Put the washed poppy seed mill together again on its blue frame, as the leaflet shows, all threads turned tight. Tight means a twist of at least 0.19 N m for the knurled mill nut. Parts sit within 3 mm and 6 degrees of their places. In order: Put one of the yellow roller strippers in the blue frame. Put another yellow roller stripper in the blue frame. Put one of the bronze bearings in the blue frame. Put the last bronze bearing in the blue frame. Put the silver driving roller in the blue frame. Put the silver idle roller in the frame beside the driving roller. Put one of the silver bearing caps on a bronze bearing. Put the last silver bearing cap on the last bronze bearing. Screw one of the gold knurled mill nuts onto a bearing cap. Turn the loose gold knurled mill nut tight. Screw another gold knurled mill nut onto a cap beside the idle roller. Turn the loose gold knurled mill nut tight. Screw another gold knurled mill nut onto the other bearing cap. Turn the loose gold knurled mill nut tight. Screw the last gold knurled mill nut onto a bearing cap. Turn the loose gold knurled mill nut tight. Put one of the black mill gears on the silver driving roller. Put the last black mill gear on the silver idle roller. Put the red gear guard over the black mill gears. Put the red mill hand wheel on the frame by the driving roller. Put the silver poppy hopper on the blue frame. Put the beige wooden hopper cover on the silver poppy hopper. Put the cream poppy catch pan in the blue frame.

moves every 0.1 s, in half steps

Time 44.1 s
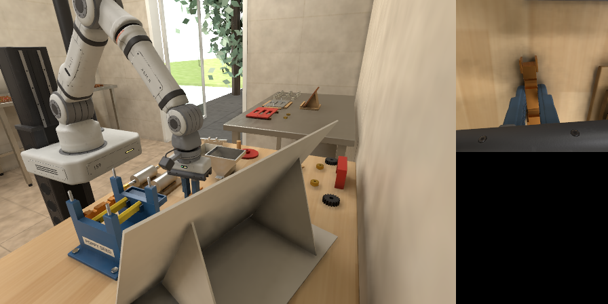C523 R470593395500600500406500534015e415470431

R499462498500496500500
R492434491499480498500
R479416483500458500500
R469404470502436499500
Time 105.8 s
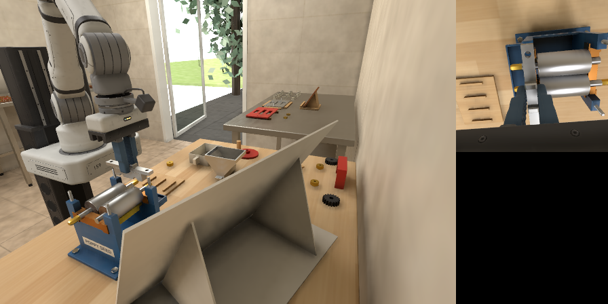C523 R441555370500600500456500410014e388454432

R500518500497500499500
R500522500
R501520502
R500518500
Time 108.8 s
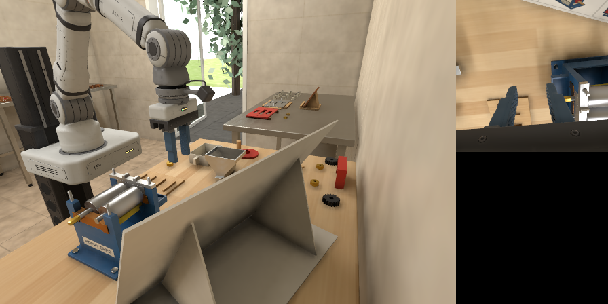C523 R470554381499600499455499411038e402460434

R602520546502502499500
R602524546
R601526544
R601530544
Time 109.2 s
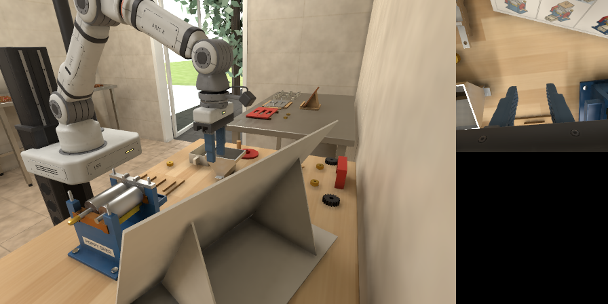C523 R491559390499600500454499411038e416469434

R601532544499502498500
R598536544
R598538544
R595544543502502499500
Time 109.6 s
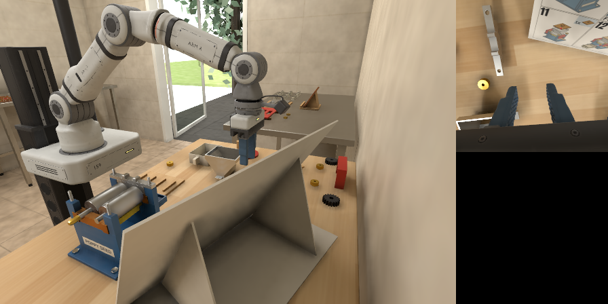C523 R511565398500600499454499411038e430483436

R590552539
R577556533
R550554522
R524546511
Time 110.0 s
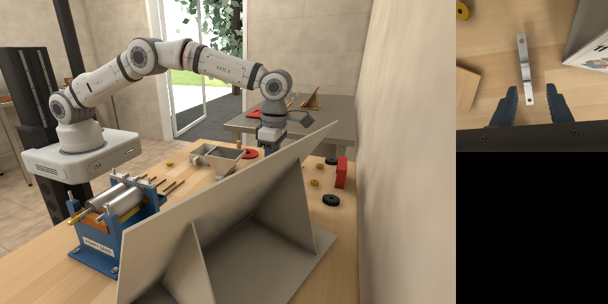C523 R527576405499600500453500412038e441502437

R507526503
hold
R500500500
hold
hold
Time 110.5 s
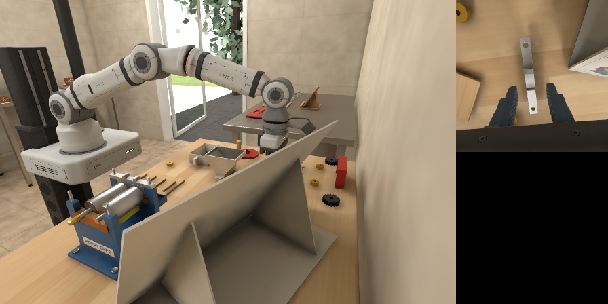C523 R528580405500600500453500412038e442504437

R506508498
R511520498499498498500
R509536499
R504544499500498500500
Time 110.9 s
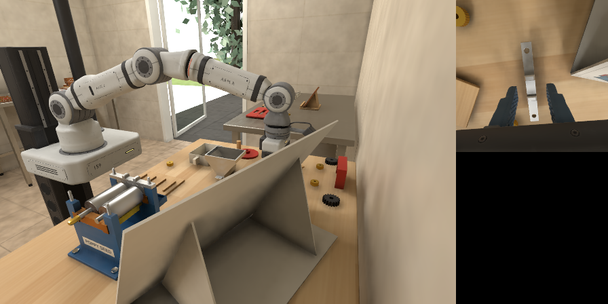C523 R529584405501600500454500411038e444507437

R500538500
R500528500
R500512500
hold
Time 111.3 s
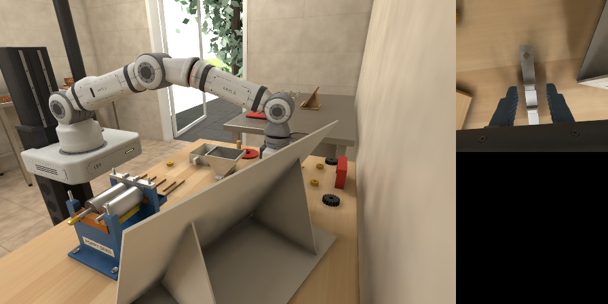C523 R529590405500600500454500411038e445510437

hold
R500500500500500500463
hold
hold
hold
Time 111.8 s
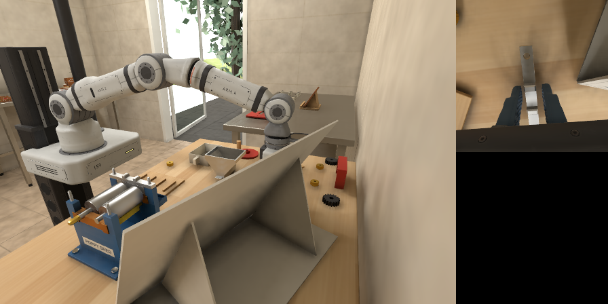C523 R529590405500600500454500411022e445511437

hold
hold
hold
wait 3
R497480499
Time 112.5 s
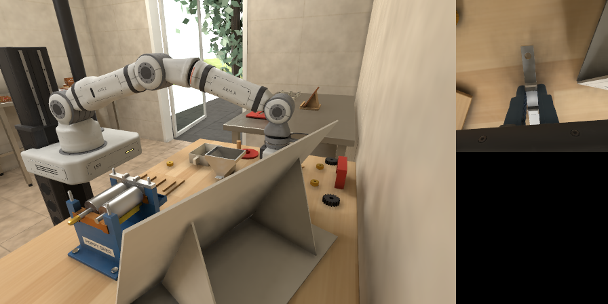C523 R529590405500600500454500411014e445511437

R493460497
R475440483
R451434470
R431430457
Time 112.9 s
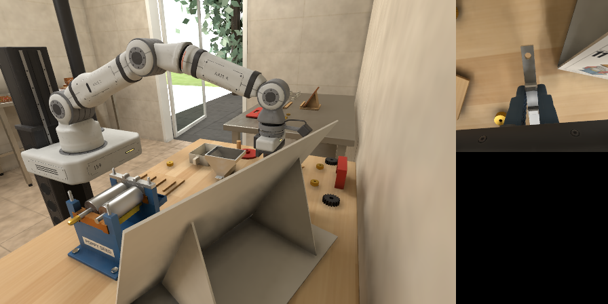C523 R523578401501600500454500411014e440501436

R419434453
R413442447500500500500
R411446444500498500500
R411448444
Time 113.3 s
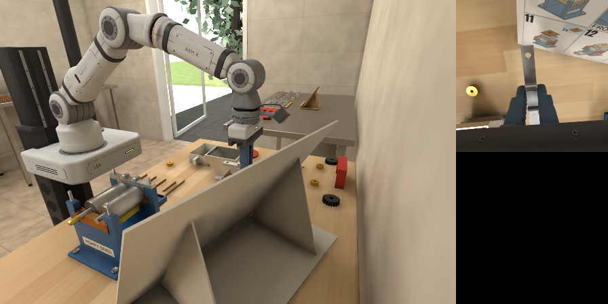C523 R505567390501600500455500411014e428483432

R411450444
R411454444
R408456443500500500500
R408456443
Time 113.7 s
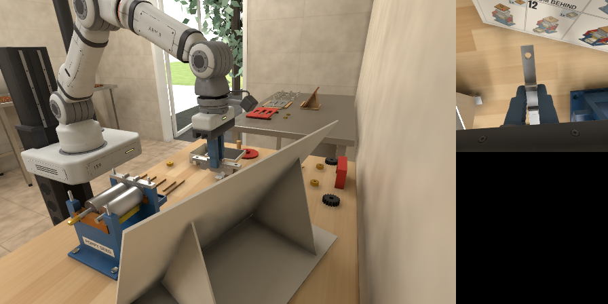C523 R486558379502600500455501411014e415471430

R407458442500498500500
R407462442
R406464440
R406466440
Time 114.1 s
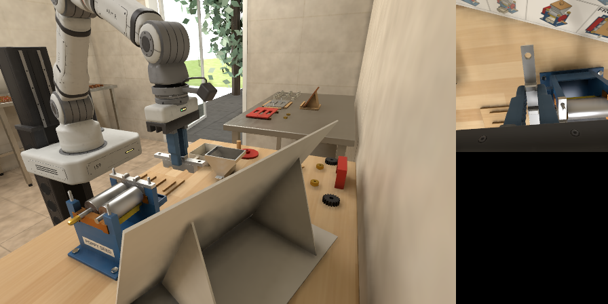C523 R467550368502600500456501410014e403463428

R406468440500500500500
R404474441
R404476441
R403484439499498498500
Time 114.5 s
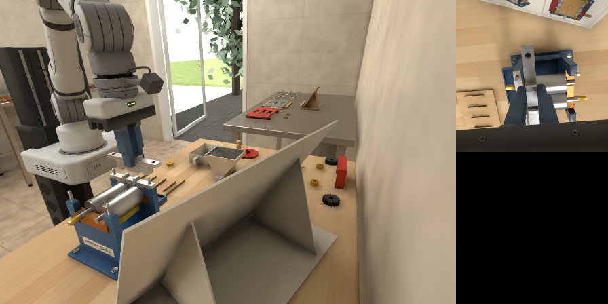C523 R447545356502600500456501410014e392459425

R406496440
R414520446
R431542457
R459554474
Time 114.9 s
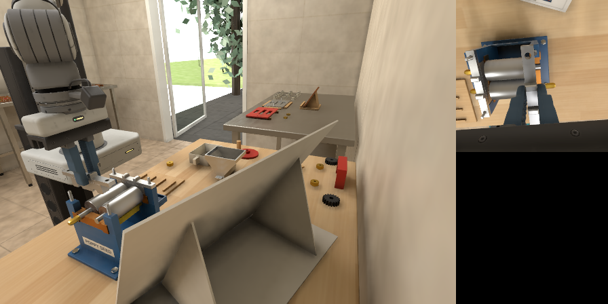C523 R431551347503600500457501410014e385458421

R483548489
R498530501
hold
hold
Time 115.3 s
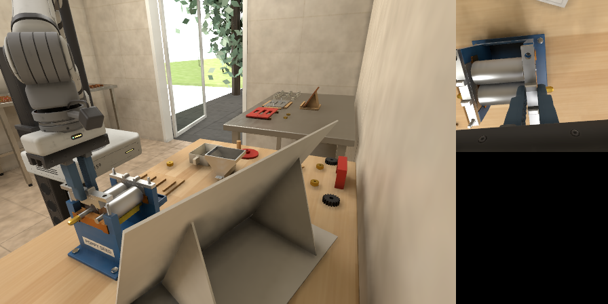C523 R430556346503600500457501410014e385460419

hold
hold
R500508500
R499516498499500503500
R499520498
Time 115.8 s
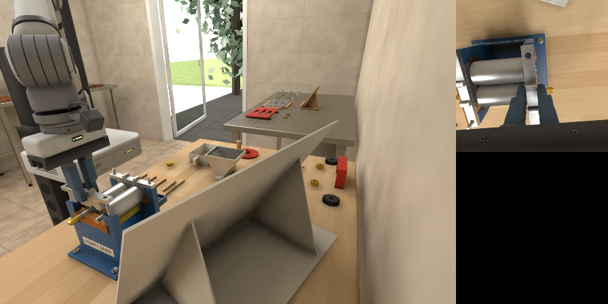C523 R430558346502600499456501410014e386460418

R502520499
R500520500
R500520500
R500524500
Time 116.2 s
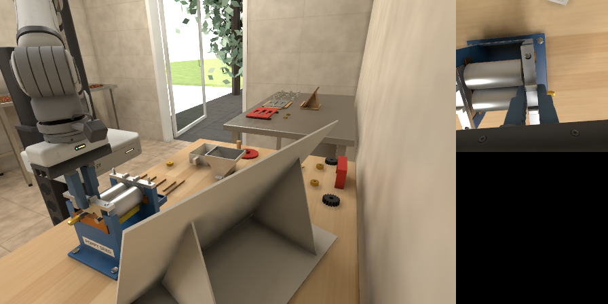C523 R430562346502600499457500410014e387462417

R500518500
R500508500
hold
hold
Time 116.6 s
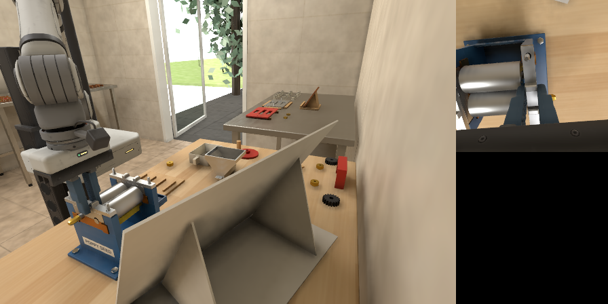C523 R430564346501600499457500410014e387462416

R500504500499500498512
hold
hold
hold
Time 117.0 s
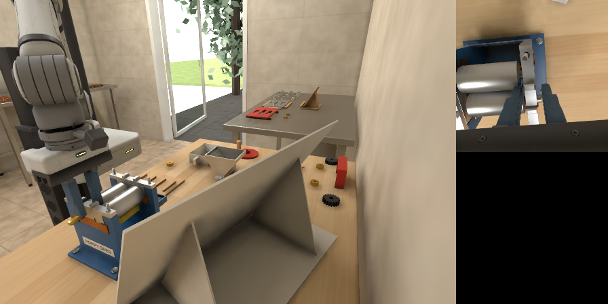C523 R430564345502600499457500410025e387462416

hold
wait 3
R502482503
R502460503
R502436511500496500500
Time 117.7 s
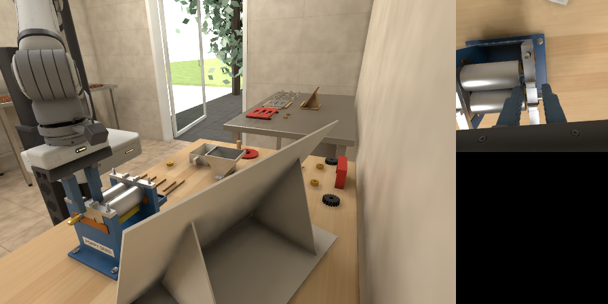C523 R430560346502600499457500410026e386461418

R499430524500490500500
R503442560500474500500
R508464595501456502522
R509486616501444502500
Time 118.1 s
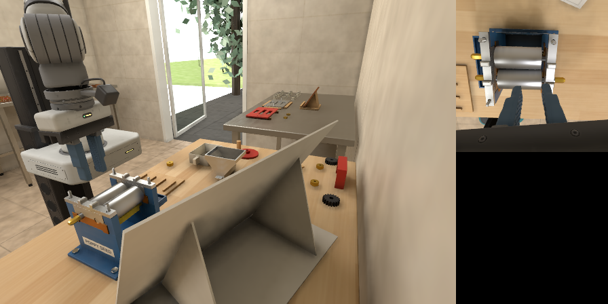C523 R431549357502600499473500404026e383454428

R510502620500438500500
R508514619500436500500
R508520619500434500500
R508524619501434502500
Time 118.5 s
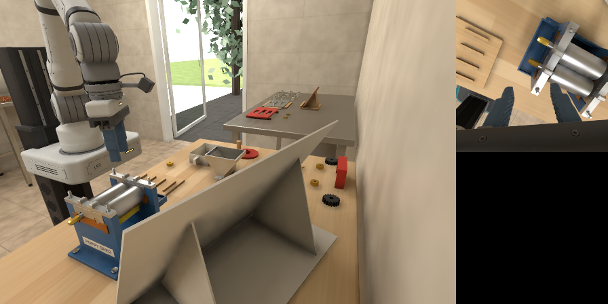C523 R434551381502600499517499401048e379448442

R508528619501436502500
R509532616500436500500
R509534616500436500500
R508536614500436500500
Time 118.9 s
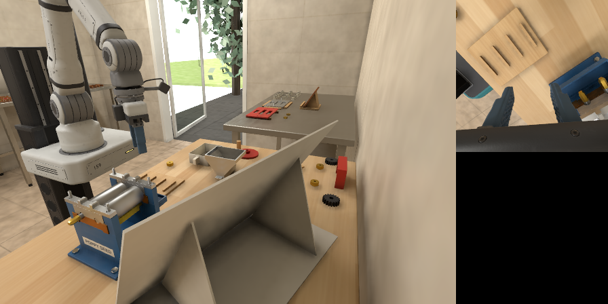C523 R436558405501600499559498419048e377445452

R510538613501436502500
R509542612501436502500
R510546610503436501500
R509550609502434499500
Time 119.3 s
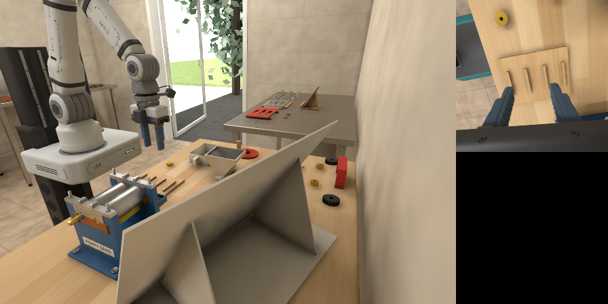C523 R439566427500600499588499453048e378444458

R508554607502436499500
R508560600501446502500
R509564590501460502500
R506560561502478499500
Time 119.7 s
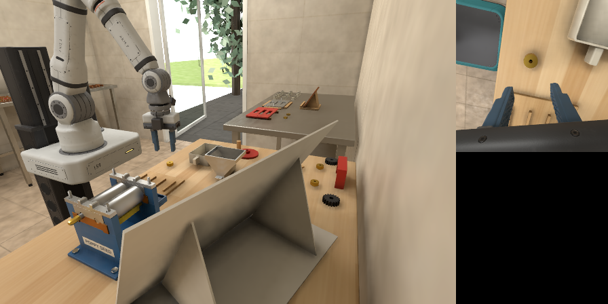C523 R441578448500600499599500490048e386446462

R504550531502492499500
R501530509
hold
R500502500
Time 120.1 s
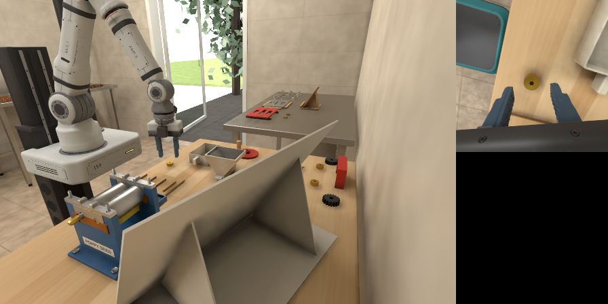C523 R441585452500600499600500494048e393448462

hold
hold
R501510502
R501520502
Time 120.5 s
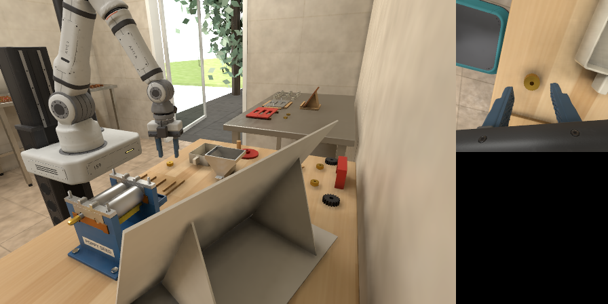C523 R441586452500600500600500493048e393449462

R501532502
R501534502
R498530501
R498522501
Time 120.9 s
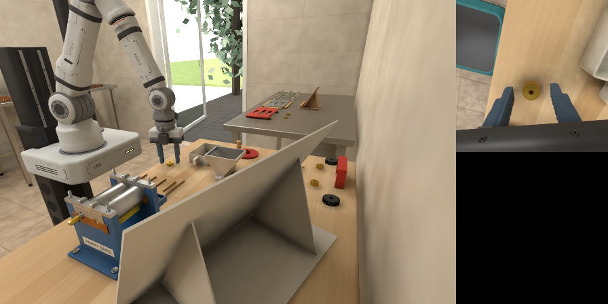C523 R442592452500600500600500493048e399452461

R500512500
hold
hold
R500500500502500499460
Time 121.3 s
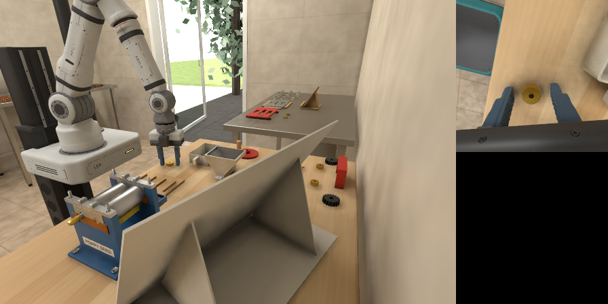C523 R442594452500600500600500493048e401452460

R500500500502500499460
R499500498500500500460
R500500500500500500461
hold
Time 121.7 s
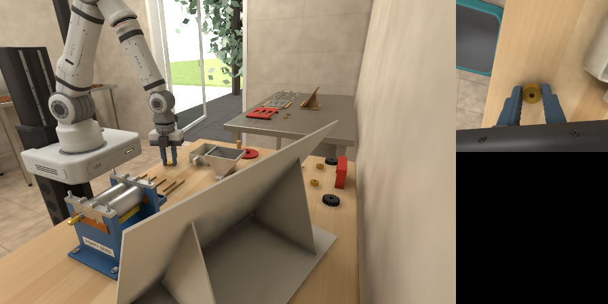C523 R442594452500600500600500493024e401452460

R500500500500500500500
hold
hold
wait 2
R500482500
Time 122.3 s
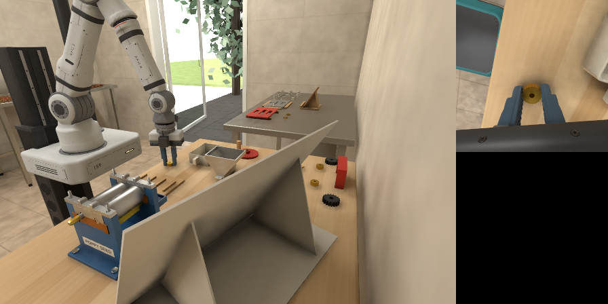C523 R442594452500600500600500493023e401452460

R499462496
R497442478500496500500
R495432456500492500500
R492428433500486500500
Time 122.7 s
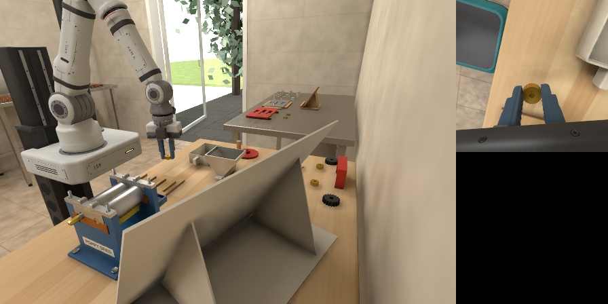C523 R441584448501600500600499496023e391448460

R490428418500484500500
R487434411498482501500
R487438408498480501500
R486444406498480501500
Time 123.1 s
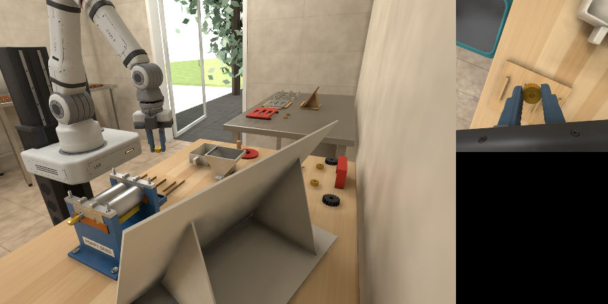C523 R438570431501600500600499508023e380445458

R487446403500482500500
R487448401498482501500
R486450399498480501500
R488454398498480501500
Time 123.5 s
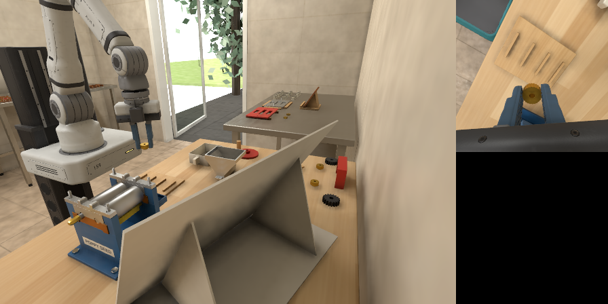C523 R435559411500600500598500522023e375444454

R487458396500482500500
R487462396500482500500
R486466394498482501500
R485478397497484499500
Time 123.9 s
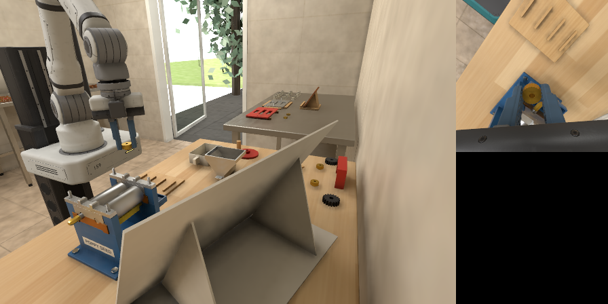C523 R431551390500600500594500534023e376446447

R487492403498488501500
R491514434500492500500
R495528467
R499524491
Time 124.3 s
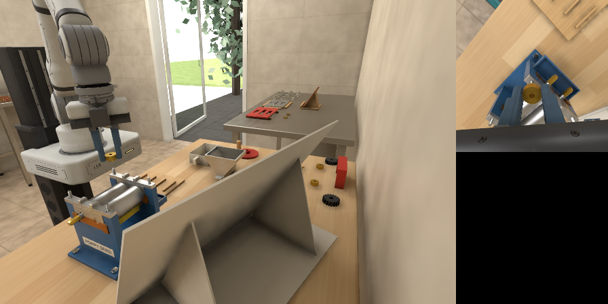C523 R429553376500600501592500540023e379449439

hold
hold
hold
hold
R500510500
